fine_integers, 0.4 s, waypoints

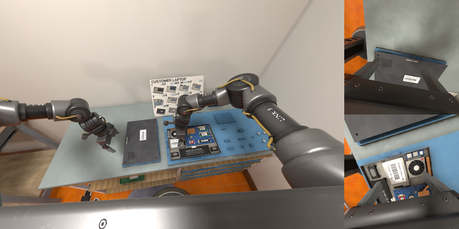R 482 -60 915, -1 8 -100, 100 6 0, 110. L 445 321 958, 1 -12 -99, 100 8 0, 110. Base. Camera 126 -6 1593, 62 -3 -78, -5 -100 0
48165,-6019,91518,-21111,-22405,-841,10978,44523,32071,95783,20750,22372,-1182,11000,0,0,0

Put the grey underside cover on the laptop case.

47269,2434,91321,-20626,-22390,-1332,11000,44579,31482,89656,20408,22407,-1411,11000,4,0,0
